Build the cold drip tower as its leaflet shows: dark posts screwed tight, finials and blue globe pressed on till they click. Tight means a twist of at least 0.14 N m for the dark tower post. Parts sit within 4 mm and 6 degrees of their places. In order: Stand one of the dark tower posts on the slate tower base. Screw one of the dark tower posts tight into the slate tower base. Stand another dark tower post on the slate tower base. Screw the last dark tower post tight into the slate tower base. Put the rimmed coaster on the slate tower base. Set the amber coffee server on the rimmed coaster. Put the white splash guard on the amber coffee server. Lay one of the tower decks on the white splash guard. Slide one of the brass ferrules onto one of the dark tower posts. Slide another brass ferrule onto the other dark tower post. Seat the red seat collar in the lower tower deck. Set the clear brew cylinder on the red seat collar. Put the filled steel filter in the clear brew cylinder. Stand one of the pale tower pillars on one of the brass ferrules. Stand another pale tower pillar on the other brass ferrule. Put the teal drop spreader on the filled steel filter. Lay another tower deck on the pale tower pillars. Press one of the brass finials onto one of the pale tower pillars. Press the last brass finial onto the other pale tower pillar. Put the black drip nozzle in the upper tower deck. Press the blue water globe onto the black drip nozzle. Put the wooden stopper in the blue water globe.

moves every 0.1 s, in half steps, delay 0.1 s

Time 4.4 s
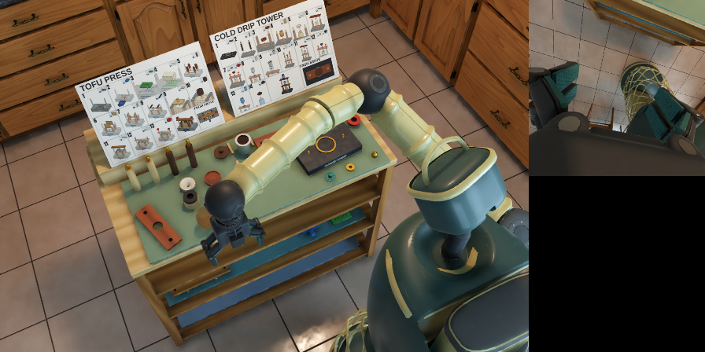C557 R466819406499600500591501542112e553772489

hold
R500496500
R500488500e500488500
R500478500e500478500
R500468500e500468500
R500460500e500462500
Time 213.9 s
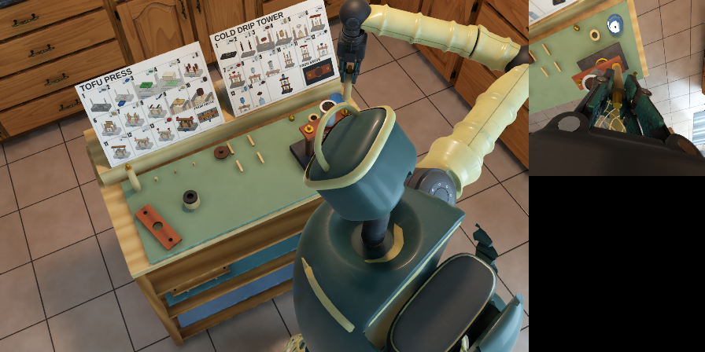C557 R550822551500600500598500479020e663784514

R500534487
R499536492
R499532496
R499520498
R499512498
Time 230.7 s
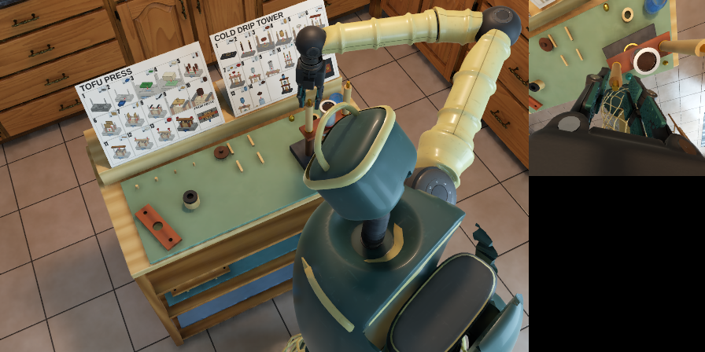C557 R520823532500600501597501477033e640761528

R519466481500524500500
R525478476500530500500
R527486475499534498500
R523494475499532498500
R521516475500530500500
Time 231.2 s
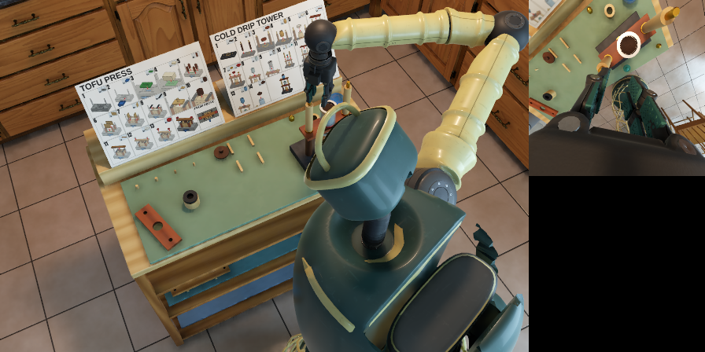C557 R527817526500600501587501451033e647764525

R525546474500530500500
R527570475497530499500
R527586475497532499500
R525592474500530500500
R521596475500528500500
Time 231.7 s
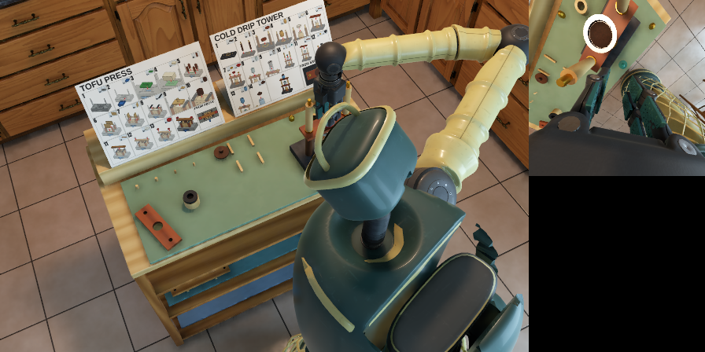C557 R534837519500600500569500428033e654775521

R519598481500522500500
R515600484500516500500
R512600487500514500500
R510600488500514500500
R510598488501514502500
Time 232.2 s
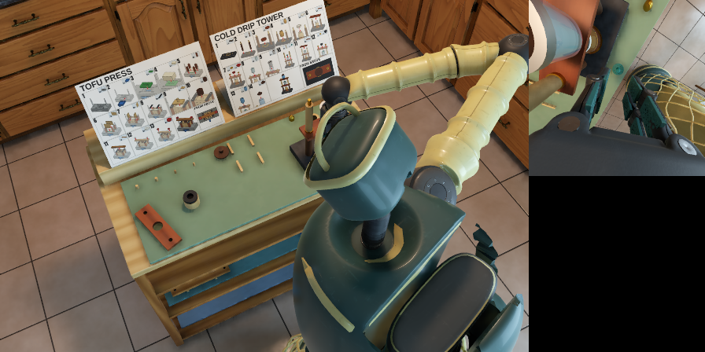C557 R538865515501600499556499417033e655780521

R509594488501512502500
R509584490500510500500
R505564496e486506514
R501546497501502502500
R501528497
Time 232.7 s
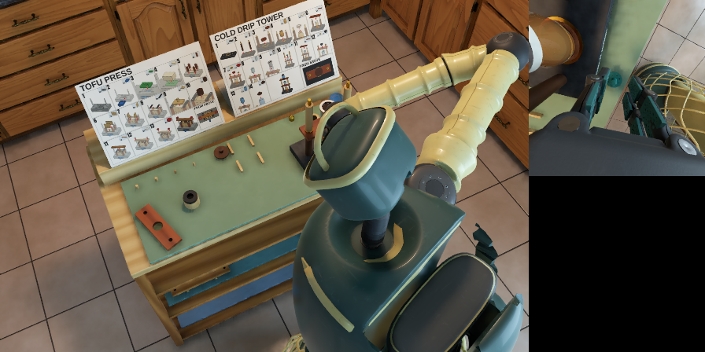C557 R540886513500600499549499413033e650781525

R499514498
R497508499
hold
hold
R500500500
hold
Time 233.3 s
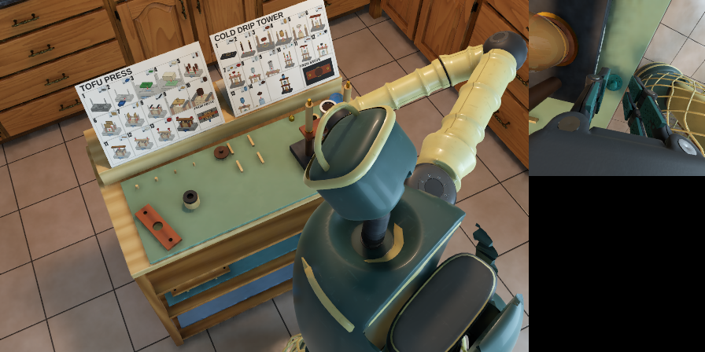C557 R540889513500600499549500413033e649781525

hold
R498512501
R498526501
R498534501
R498534501
R500526500
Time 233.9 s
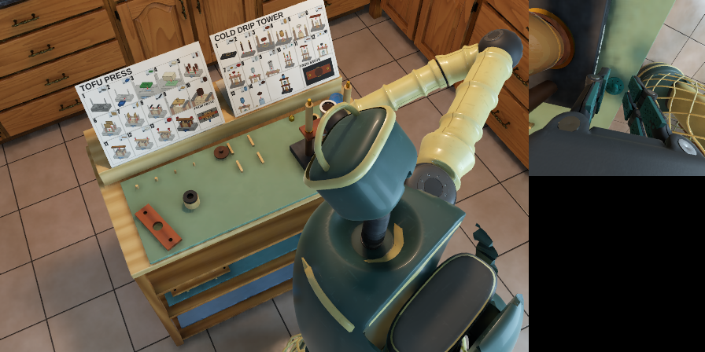C557 R540895514500600499549499413033e644780528

R499516498
R499508498
R500504500
R500502500
hold
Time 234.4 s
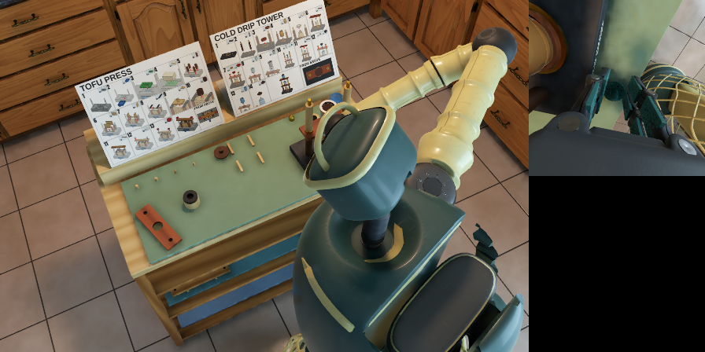C557 R540899514500600499549500413033e643780529

R499500498502500499474
hold
hold
hold
hold
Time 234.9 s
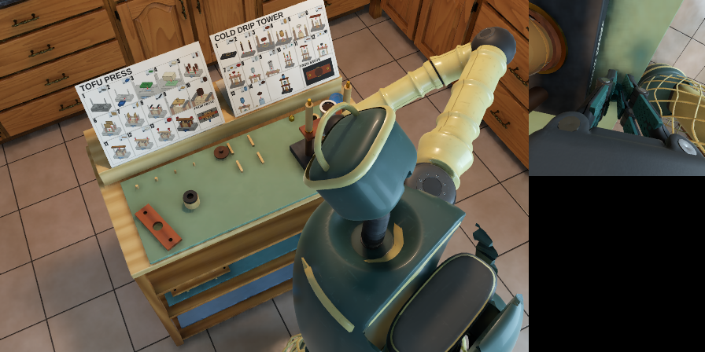C557 R540899514500600500549500413013e643780529

hold
R500484500
R500464500
R498436501
R499414503
R498404505499498498500
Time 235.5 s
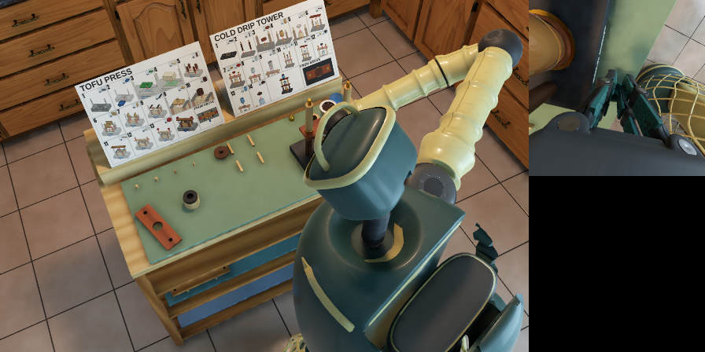C557 R540888514500600500549501413013e650780524

R498400507499496498500
R498400511
R498398513499496498500
R499400515499494498500
R499400520499494498500
